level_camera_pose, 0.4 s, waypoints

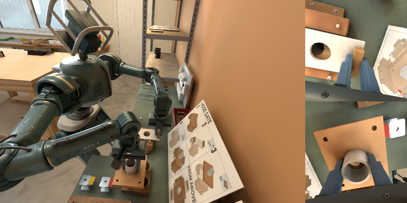R -54 485 311, 1 100 0, -100 1 6, 43. L 63 527 534, 1 100 8, 100 -1 -6, 15. Base. Camera 606, 3 53 85, 100 -6 0
R487621328501600500400501506043 L516632383501600508600499494015 B500500500

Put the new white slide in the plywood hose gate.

R487621328501600500400501506033 L516632384501600508600499494000
